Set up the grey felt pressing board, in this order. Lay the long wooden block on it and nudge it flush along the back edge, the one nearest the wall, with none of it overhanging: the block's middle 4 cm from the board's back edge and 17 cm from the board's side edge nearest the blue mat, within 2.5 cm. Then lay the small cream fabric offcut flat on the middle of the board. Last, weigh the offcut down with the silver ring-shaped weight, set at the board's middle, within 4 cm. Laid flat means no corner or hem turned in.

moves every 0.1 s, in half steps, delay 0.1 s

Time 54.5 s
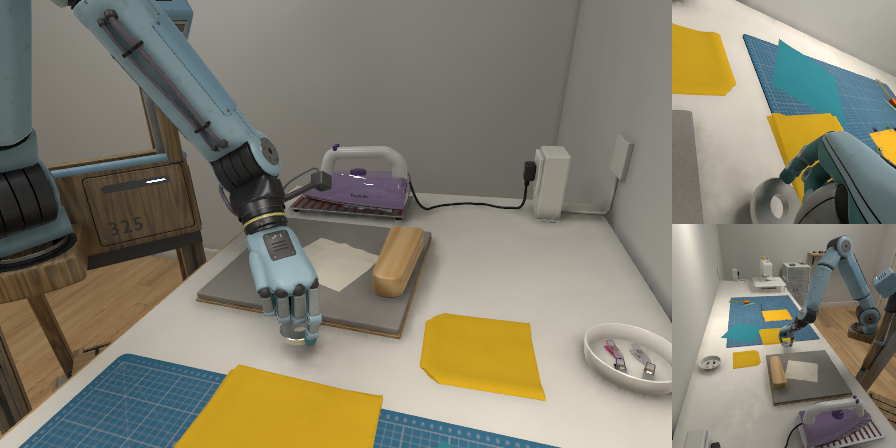C525 R486589368501600498545498411032t515513624i515576625m506545562r490543556l478542550e414462376

R515480624
R516492636
R517498640
R517498640
R516498638
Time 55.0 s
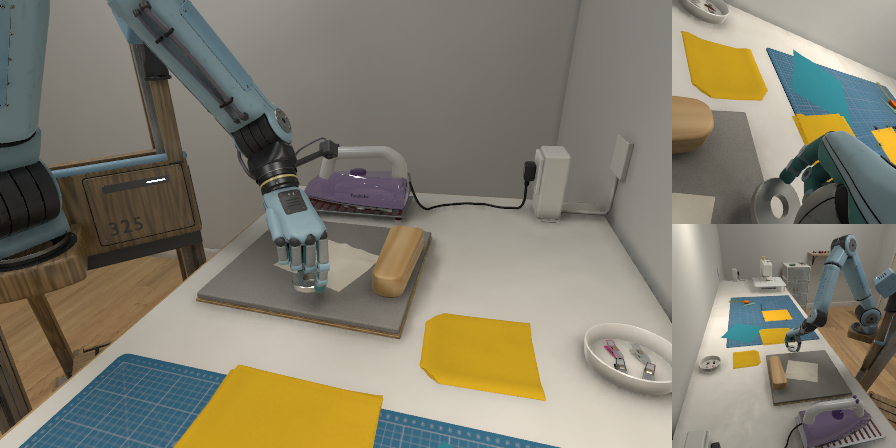C525 R489585392501600498545498411032t515513624i515576625m506545562r490543556l478542550e419462386

R515500634
R513502625
R511510602
R507518575
R505526546
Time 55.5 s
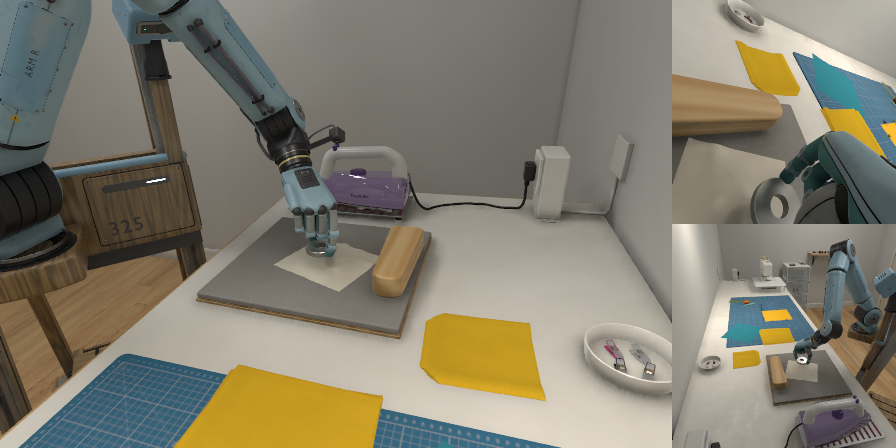C525 R492585419501600498545498411032t515513624i515576625m506545562r490543556l478542550e430467395

R503532526
R501534512502498500500
R500534506
R499526502
R499516502
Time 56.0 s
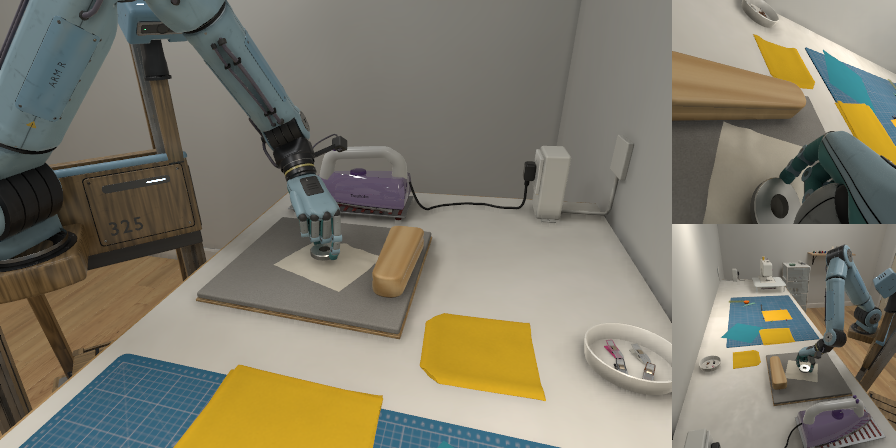C525 R493592425500600499546499411032t515513624i515576625m506545562r490543556l478542550e436472398

hold
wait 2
Rt502522497i502480496m500500501r500500501l500500501
Rt501511499i501492499m500499505r500498503l501498502
Rt500498500i500505500m500498508r500497505l501497505
Rt500494500i500510500m500500506r500498509l501498508
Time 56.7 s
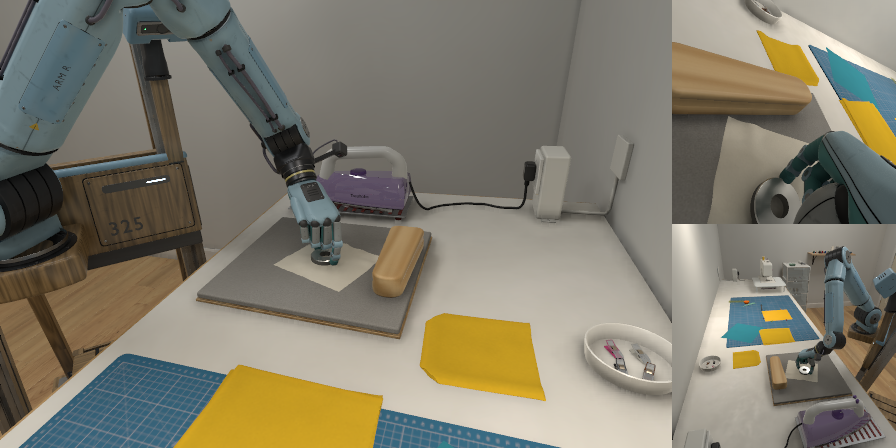C525 R493594426501600499546499411032t515513624i515577625m506544564r490543557l478541551e438474398

Rt500493500i500510500m500500506r500499507
Rt500494500m500500505
Ri500502500m500500504r500500502
Rt500499500i500499500
R498488500t500501500i500499500
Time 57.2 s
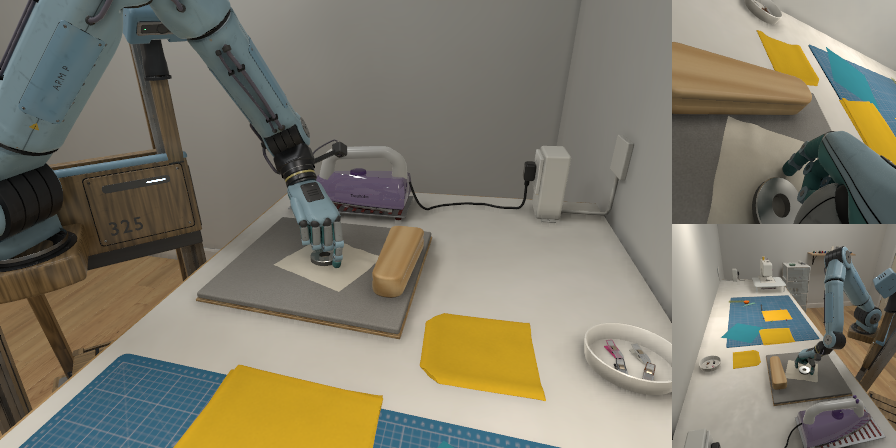C525 R493595426501600499546499411044t515506624i515588625m506543574r490540566l479539559e438474398

R498472500t500501500
R498450499t500496500i500504500
R495432497t500492500i500508500
R487418491t500491500i500508500
R475406484i500505500
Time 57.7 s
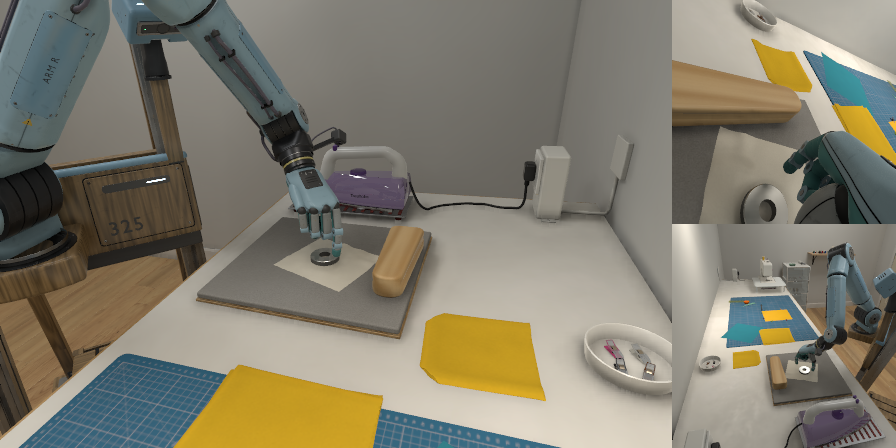C525 R493587425501600499546499411052t515502625i515592626m506544574r490540566l479539559e433470398

R463398474
R457396470
R460408471
R467426477
R478452485
